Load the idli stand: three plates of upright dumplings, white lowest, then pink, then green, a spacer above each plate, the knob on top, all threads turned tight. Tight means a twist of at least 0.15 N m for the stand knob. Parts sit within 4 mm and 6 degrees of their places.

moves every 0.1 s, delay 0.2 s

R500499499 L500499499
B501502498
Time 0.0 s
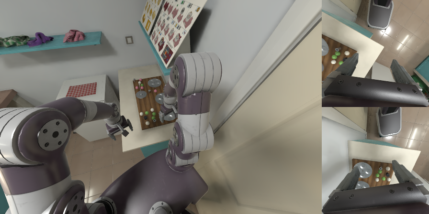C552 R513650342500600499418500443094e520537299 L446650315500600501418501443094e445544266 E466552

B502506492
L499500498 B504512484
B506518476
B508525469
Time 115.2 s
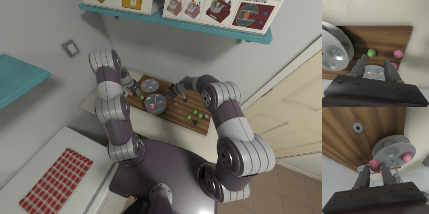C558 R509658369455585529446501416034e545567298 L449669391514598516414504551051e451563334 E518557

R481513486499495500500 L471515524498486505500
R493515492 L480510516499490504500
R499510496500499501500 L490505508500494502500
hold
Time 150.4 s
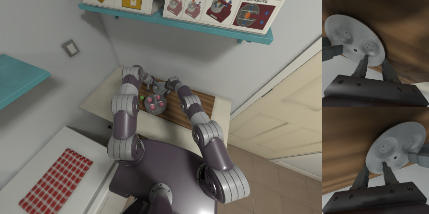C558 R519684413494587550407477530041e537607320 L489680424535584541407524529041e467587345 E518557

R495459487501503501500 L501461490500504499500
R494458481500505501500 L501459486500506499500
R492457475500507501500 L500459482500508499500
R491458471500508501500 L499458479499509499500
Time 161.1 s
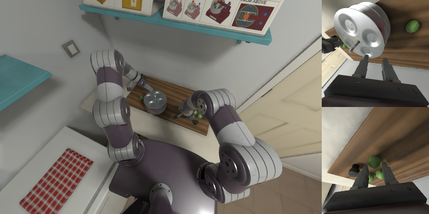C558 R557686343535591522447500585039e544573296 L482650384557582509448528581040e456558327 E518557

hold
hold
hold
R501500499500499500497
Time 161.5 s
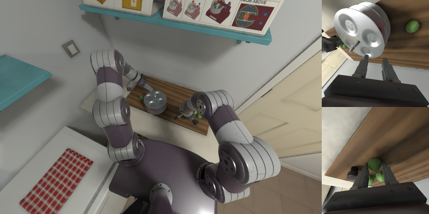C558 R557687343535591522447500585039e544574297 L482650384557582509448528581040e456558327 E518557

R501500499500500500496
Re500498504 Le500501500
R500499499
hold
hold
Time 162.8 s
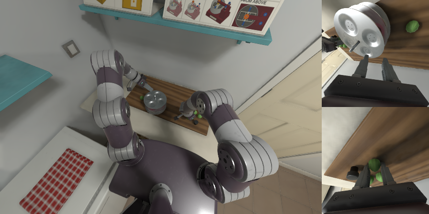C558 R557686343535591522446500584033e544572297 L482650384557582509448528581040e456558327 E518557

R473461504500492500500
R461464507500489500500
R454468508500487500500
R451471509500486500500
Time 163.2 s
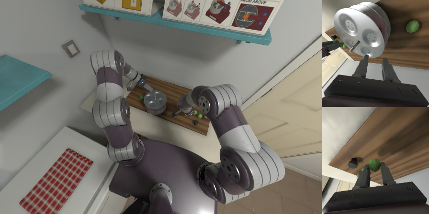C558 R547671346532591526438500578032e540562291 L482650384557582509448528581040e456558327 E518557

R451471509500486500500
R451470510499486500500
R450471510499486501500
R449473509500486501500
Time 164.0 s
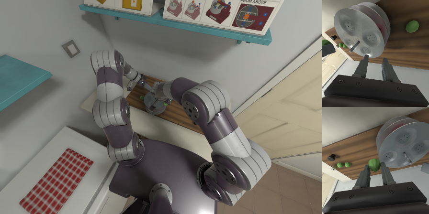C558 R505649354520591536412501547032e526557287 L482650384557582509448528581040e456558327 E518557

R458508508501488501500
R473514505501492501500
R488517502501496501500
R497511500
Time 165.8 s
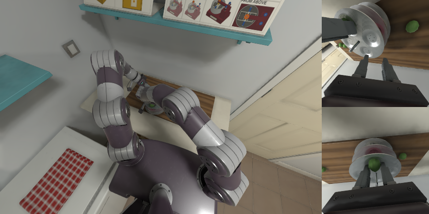C558 R487661358513591539405501530032e516567291 L483650384557582509448528581040e457558327 E518557

hold
R500499499500500500508
hold
R501499498
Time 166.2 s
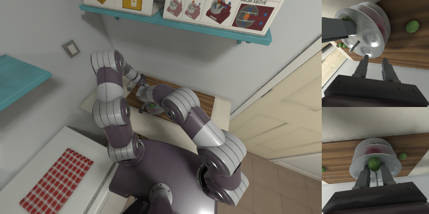C558 R487660358513591539405501530035e516567291 L482650384557582509448528581040e457558327 E518557

hold
hold
hold
R502499498
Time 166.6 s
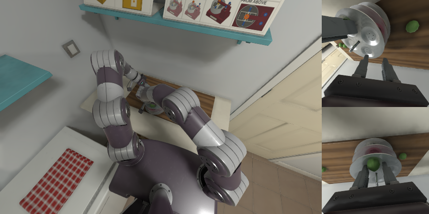C558 R487660358513591539405501530041e516567291 L482650384557582509448528581040e457558327 E518557

R504499498501500500497
R503499498501500500496
R502499498500500500500
R501499498500500500497
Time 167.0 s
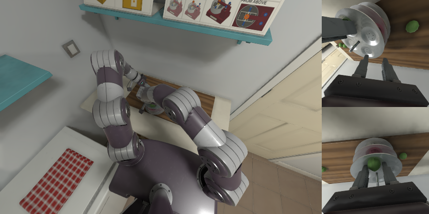C558 R487660358513591539405500530037e516567291 L483650384557582509448528581040e457558327 E518557

R501499499
hold
hold
hold
hold
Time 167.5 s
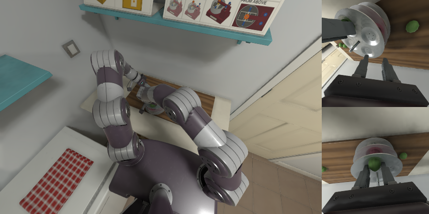C558 R488660358513591539405500530034e516567291 L483650384557582509448528581040e457558327 E518557

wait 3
R500499499
R499499500500500500497
R498499500500500500496
R499499500500500500509
R499498499500500501497
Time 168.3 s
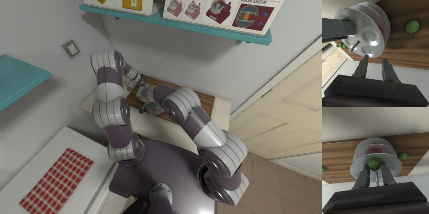C558 R487660358513591539405501530033e516567291 L482650384557582509448528581040e457558327 E518557

R500498499500500501507
R501499499500500500500
hold
hold
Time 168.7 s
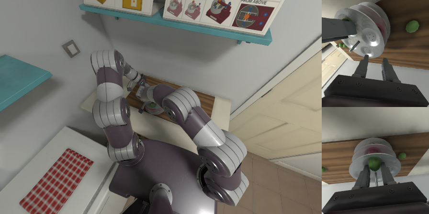C558 R487660358512591539405500530033e516567291 L482650384557582509448528581040e457558327 E518557

hold
hold
R501488498
R504477498500499500510
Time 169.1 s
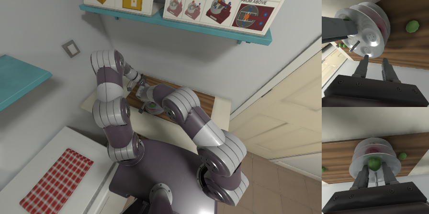C558 R487660358513591539405500530040e516567292 L482650384557582509448528581040e457558327 E518557

R516475496497494500500
R532481493494490500500
R543488492492487500500
R547495491491485500500
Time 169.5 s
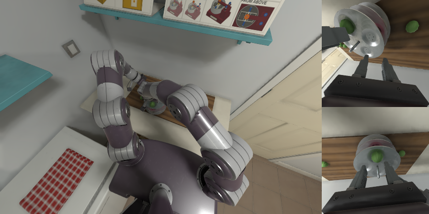C558 R493652357509593536403501522050e523560289 L483650384557581509448528581040e457558327 E518557

R548498491490484500500
R548498491490484500500
R550499490491484500500
R551502490492484500500
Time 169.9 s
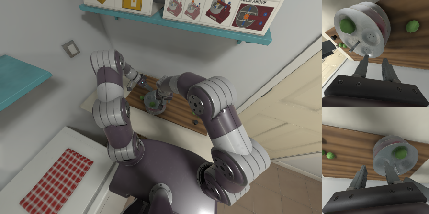C558 R512650354502597525400502500050e535553288 L482650384557582509448528581040e456558327 E518557

R552507491495484500500
R552512492497483501500
R550518493501484501500
R548522494504484502500
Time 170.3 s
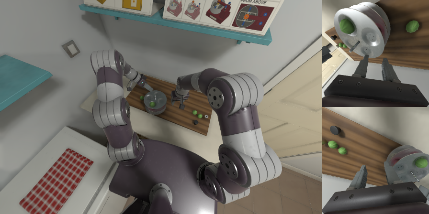C558 R533653351495599517403499476050e546551289 L482650384557582509448528581040e456558327 E518557

R546525494506485502500
R545527494507485503500
R544528494508485503500
R544528495508486503500
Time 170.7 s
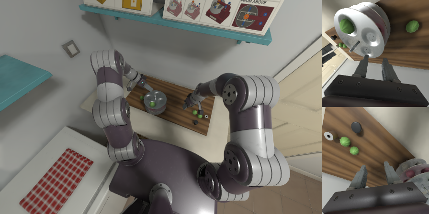C558 R552663349486597522411497455050e558554291 L482650384557582509448528581040e456558327 E518557

R543527495508486503500
R540525495508487502500
R531519495506490502500
R521513496504493501500
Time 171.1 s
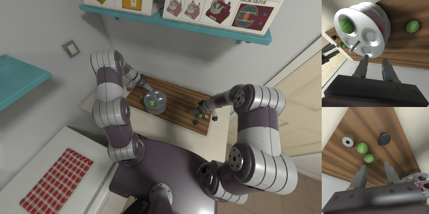C558 R569675347476593528422499438050e570565291 L482650384557582509448528581040e456558327 E518557

R511507497502496500500
hold
hold
hold
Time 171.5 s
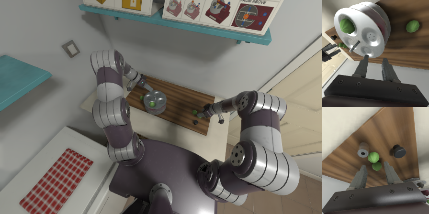C558 R575679346473591530426500433050e575569291 L482650384557582509448528581040e456558327 E518557

hold
hold
R501509500500500500497
R501518502500500500496
R500521502
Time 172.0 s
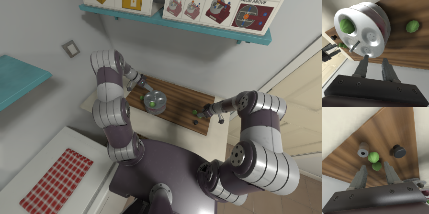C558 R575679346473591530426500433049e575570291 L482650384557582509448528581040e456558327 E518557

R498518503501500500497
R498511501
R499504499500500500497
hold
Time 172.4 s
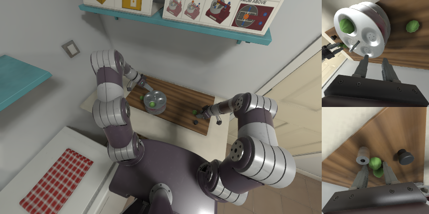C558 R574687348473591530426500432043e575577294 L482650384557582509448528581040e456558327 E518557

hold
R500499499
hold
R500499499501500500497
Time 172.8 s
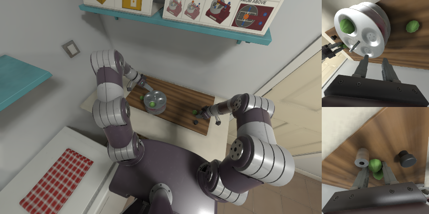C558 R574688348473592530426500432040e576577294 L482650384557582509448528581040e456558327 E518557

R500499499501500500496
R500499499500500500500
R500499499500500500497
hold
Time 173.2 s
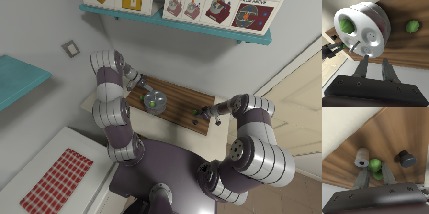C558 R574688348473591530426501432036e576577294 L482650384557582509448528581040e456558327 E518557

hold
hold
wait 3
R500499499500500500497
R500499499500500500496
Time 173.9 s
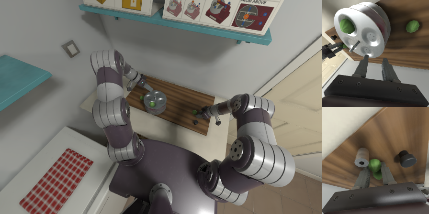C558 R574688348473591530426501432034e576577294 L482650384557582509448528581040e456558327 E518557

R500499499500500500509
R500499499500500500497
hold
hold
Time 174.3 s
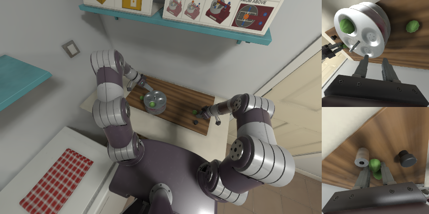C558 R574687348473591530426500432033e576577294 L482650384557582509448528581040e456558327 E518557

R500499499500500500496
R500499499500500500509
R500499499500500500497
R500499499500500500496
R500500499500500500509
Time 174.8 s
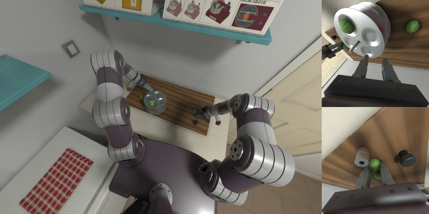C558 R574687348473591530426500432031e575576294 L482650384557582509448528581040e456558327 E518557

R500493499 L500498504500499501510
R499481499500500500497 L499497514500498504500
R490471501 L497499525499496507500
R475467504500498500500 L493503532498494511500
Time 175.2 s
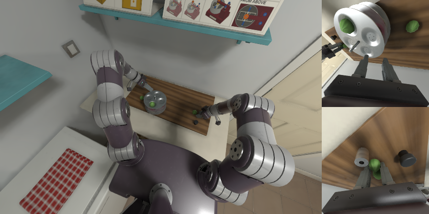C558 R574686348473591530426500432030e575574293 L482650386556582509447527580050e457559328 E518557

R461468507500497500509 L488511529498492513500
R452474509500496501500 L482519518499492514500
R447479510500496501500 L476528504499492515500
R445480510500496501500 L472534492498491516500
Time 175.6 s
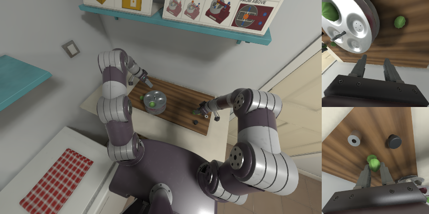C558 R563673350473592529428501431030e566564291 L478653398542590511436521574050e459564334 E518557

R445480510500496501500 L471537485498491515500
R446480510500496501500 L472537482498492514500
R447480511500496501500 L476531484499494512500
R446480511501496501500 L482523487499496509500
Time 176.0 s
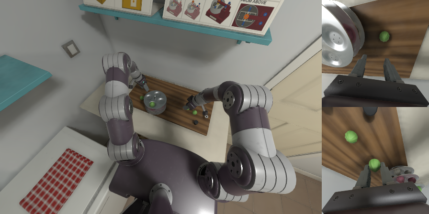C558 R541665355471592528432501427030e555560292 L467667395521597512425508565050e459568336 E518557

R446480511501496501500 L489514491499497506500
R447480511500496501500 L495506495
R449482510500497501500
R453485509500497501500
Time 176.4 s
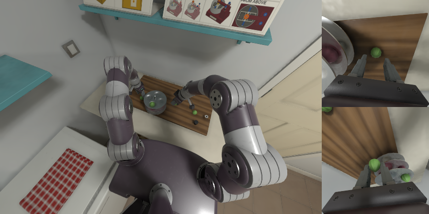C558 R518657360470592526436501423030e545558293 L460677391509599511421501561050e459570337 E518557

R464493506
R479506503
R491512501501499501500
R498507500
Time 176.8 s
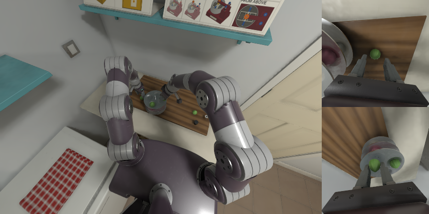C558 R501653363469592525438500421030e538560295 L460677391509599511420500561050e459570337 E518557

hold
R501499498500500500500
hold
hold
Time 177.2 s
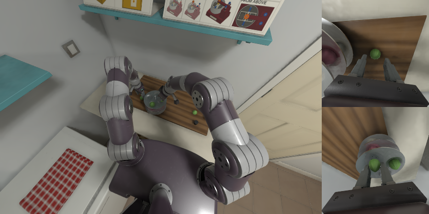C558 R500656364468591525439500421030e537561296 L460677391509599511420500561050e459570337 E518557

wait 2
R500504498 L502508499500500500489
R500508497 L503517499
R500510498 L503521499
R500508499 L502519499
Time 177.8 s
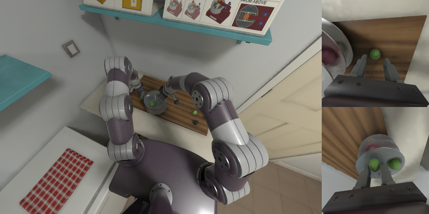C558 R500657364468591525439500421030e537562297 L461679391509599511420501561039e459572338 E518557

R501505499 L501511499
R501501498 L501503499
hold
hold
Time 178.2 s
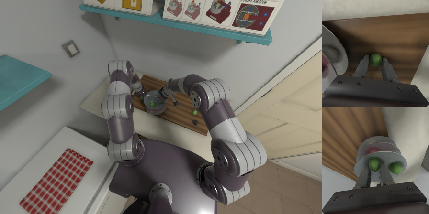C558 R500661363468591525439500421030e537564297 L461686391509599511420501561039e459576340 E518557

hold
R501500499500500500510
hold
hold
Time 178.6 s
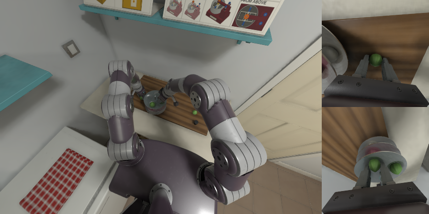C558 R500660363468591525439500421030e536564298 L461686391509599511420501561039e459576340 E518557

hold
hold
hold
L500499499500500500497
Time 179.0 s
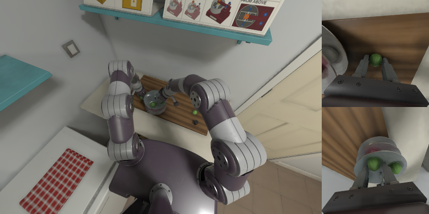C558 R500661363468591525439500421040e537564298 L461686391509599511420501561039e459576340 E518557

L500499499500500500496
hold
hold
hold
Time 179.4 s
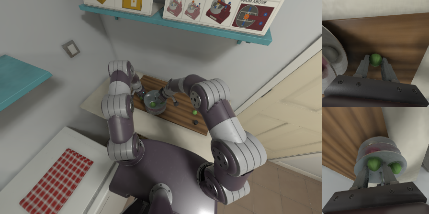C558 R500661363468591525439500421040e536564298 L461686391509599511420501561035e459576340 E518557

hold
L501499498501500500497
L501499498501500500496
hold
hold
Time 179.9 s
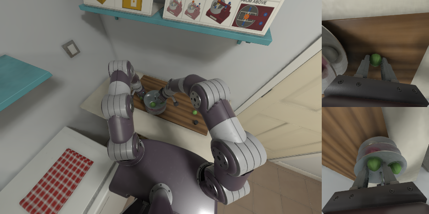C558 R500661363468591525439500421040e537564298 L461686391509599511420500561033e459576340 E518557

hold
R501487498 L501488499
R504478498500500500510 L501476499
R520483495500502500500 L502462498
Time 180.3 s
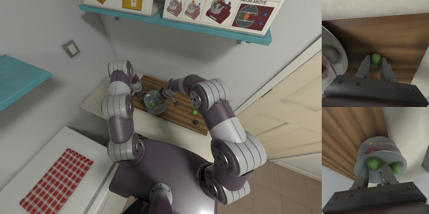C558 R500659363468591525439500421040e537563297 L461685391509599511420500561032e459575339 E518557

R538497493500503500500 L505455494499499500500
R548509492500503500500 L508450493499498501500
R552517493500503500500 L510449491500497501500
R552520493500504500500 L512450489500497500500
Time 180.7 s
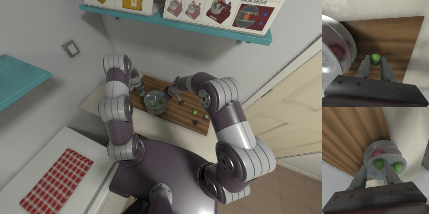C558 R513657362469591526437500423050e544559294 L463667390508599511420500560032e461563333 E518557

R552521491500504500500 L515453485500496500500
R552520491500504499500 L523466477499494500500
R553520491500504499500 L530481470499492500500
R553520492500504499500 L531497470499492500500
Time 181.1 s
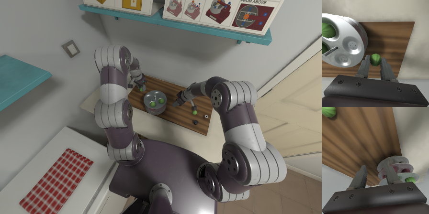C558 R534665359470591527433500426050e554562294 L469649383507599512416499554032e465551321 E518557

R552520492500504499500 L526507475500494499500
R550520493500504499500 L516514484500496499500
R546518493500504499500 L507516492
R537515494500503499500 L502511497
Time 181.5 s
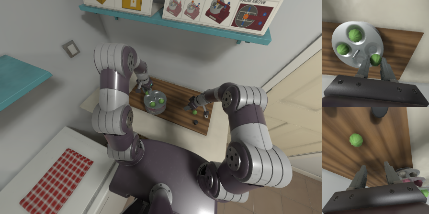C558 R555674356471591529429500430050e564567295 L479651374507599513411500546032e469548316 E518557

R527510496501502499500
R514505497
hold
hold
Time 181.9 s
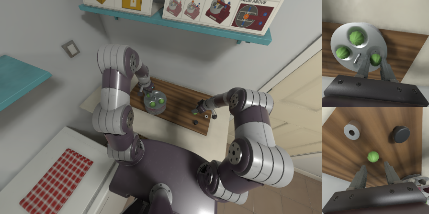C558 R567679354472591530427500432050e570571295 L480654373507599513411500546032e469549317 E518557

hold
hold
hold
hold
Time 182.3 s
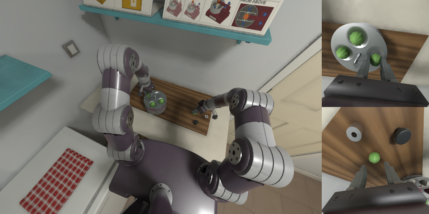C558 R567679354473591530427501432050e570571295 L480654373507599513411500546032e470549317 E518557

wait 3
L499499499
hold
R499499499
hold
hold
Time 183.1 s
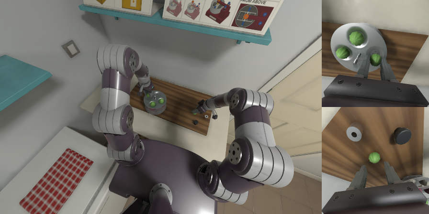C558 R567679354473591530427501432050e570571295 L479654373507599513411500546032e469549317 E518557

R500509500500500500497 L501504499
R499518501500500500496e503512511 L502509499e501504503
R498522502 L502511499
R497518503500500500497 L501510499
